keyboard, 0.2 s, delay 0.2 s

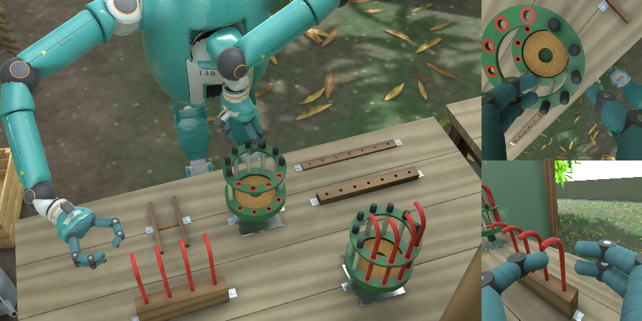R -321 1044 642, 79 9 -61, -61 0 -79, 26, tips 0 -22 130, 12 21 130, -12 21 130. L -36 1014 936, 4 100 -5, -79 6 61, 56, tips 0 37 146, 12 -36 146, -12 -36 147. Base. Camera 1273, -3 76 65, 100 4 0

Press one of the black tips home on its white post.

R> x1 L> a5 s10 q8 j1
